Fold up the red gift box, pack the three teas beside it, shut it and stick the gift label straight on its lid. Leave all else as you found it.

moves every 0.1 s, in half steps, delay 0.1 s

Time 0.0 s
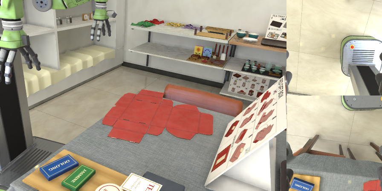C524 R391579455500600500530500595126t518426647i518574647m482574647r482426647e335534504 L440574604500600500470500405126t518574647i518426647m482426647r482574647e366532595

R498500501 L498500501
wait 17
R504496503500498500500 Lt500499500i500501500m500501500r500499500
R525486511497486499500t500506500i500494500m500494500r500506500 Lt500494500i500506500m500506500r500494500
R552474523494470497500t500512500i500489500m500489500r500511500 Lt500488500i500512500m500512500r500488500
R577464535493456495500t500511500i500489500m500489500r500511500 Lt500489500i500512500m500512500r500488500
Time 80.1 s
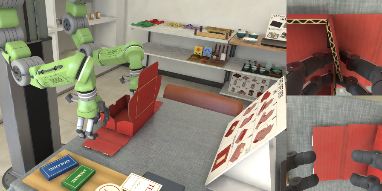C524 R461622432512597520535477591044t518470630i518530630m482529631r482470631e395581465 L500631503517598492545499589000t518513648i518499642m482493644r482507644e434587557

R499530494504504503500
R499526494504504503500
R499524494
R498518497503502501500
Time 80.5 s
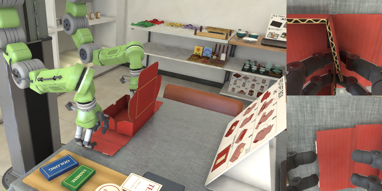C524 R460628431511597523539475588044t518470630i518530630m482530631r482470631e395583464 L500631503517598492545500589000t518512648i518499642m482493644r482507644e434587557

hold
hold
hold
R503516501500498500500
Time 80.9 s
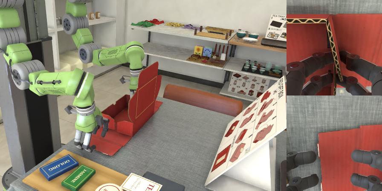C524 R460630430511597524540474588044t518470630i518530630m482530631r482470631e395584464 L500631503517598492545500589000t518513648i518499642m482493644r482507644e434587557

R504530500
R503528501
R503516501500504500500
R505506502500516500500
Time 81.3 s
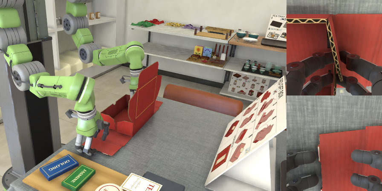C524 R460635430511596524540474588044t518470630i518530630m482530631r482470631e395585464 L500631503517598492545500589000t518512648i518499643m482493644r482507644e434587557

R510502501500526500500
R508502502500526500500
R505502502500520500500
R504500503504510507500t500501500
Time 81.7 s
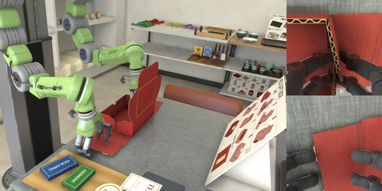C524 R462635430514597522552474581045t518469630i518530630m482530631r482470631e395587464 L500631503517598492545500589000t518512648i518499643m482493644r482507644e434587557

R504500503509504516500t500500501i500499500m500499500r500501500
R504500500513502523500t500503500i500495499m500495499r500505499
R504498500514502524500t500504499i500494498m500494498r500506498
R503496501516504525500
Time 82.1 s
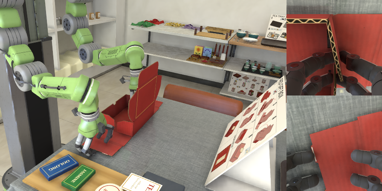C524 R462635430508597525558475578046t518467631i518529630m482530630r482471630e399584461 L500631503517598492545499589000t518513648i518499642m482493644r482507644e434587557

R504496503516504525500t500502499i500504501m500504501r500496501
R504496503515502526500t500503500
R503496505514496524500e547446469 Le498506501
R499496510514480517500t500504499m500503501
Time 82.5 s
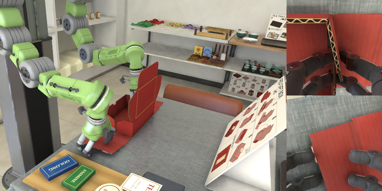C524 R462634430489593536564479574044t518468631i518528630m482528630r482473629e408577455 L500631503517598492545499589000t518513648i518499642m482493644r482507644e434587557

R495496516514460508500t500501500i500499500m500500501r500500501
R491498517512444498500t500502499i500495498m500495499r500505499
R488496516510436490500t500503500i500493498m500493498r500507499
R486492515504438475500t500502499i500502500m500501500r500498500
